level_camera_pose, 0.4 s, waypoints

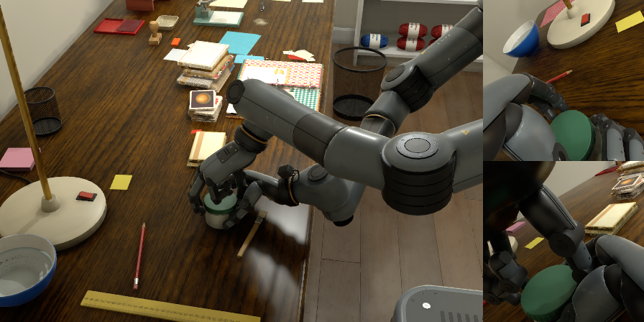R -52 772 888, -80 52 -30, -36 -1 93, 57, tips 15 1 124, 26 74 124, 6 74 124, -14 43 57. L -52 741 877, 2 100 -1, 92 -1 38, 70, tips 19 -2 124, 27 -88 125, 6 -89 125, -13 -41 59. Camera 1544, -1 59 80, 100 1 0
R487693472420552470464499593057t500500500i500500500m500500500r500500500 L487685469502600499592499538070t500500500i500500500m500500500r500500500

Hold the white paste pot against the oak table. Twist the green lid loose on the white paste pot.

R487693472421553470464499593042t504537498i499484496m500486496 L486685470501600500599499489071t498499500i500498500m500499500r500501506
